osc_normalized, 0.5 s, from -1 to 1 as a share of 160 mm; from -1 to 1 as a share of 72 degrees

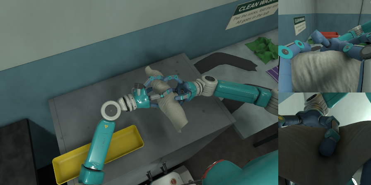R 434 2 191, 0 95 30, -71 -21 67, 99, tips 0 -56 123, 59 0 123, 0 56 123, -56 0 123. L 464 -5 188, 1 -100 1, -70 0 71, 69, tips 0 40 123, 37 0 122, 0 -43 123, -43 0 123. Camera 176 240 771, 46 -22 -86, -41 -91 2

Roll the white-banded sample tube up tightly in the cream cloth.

[-0.003, -0.045, 0.000, 0.000, 0.000, 0.000, -0.62, 0.000, 0.000, 0.000, -0.027, 0.000, 0.002, 0.000, 0.000, 0.000, 0.000, 0.000, 0.000, 0.000, 0.000, 0.000, 0.000, 0.000, 0.000, 0.16, 0.000, -0.007, -0.001, 0.000, 0.000, 0.000, 0.000, 0.011, -0.002, 0.000, 0.000, 0.000]
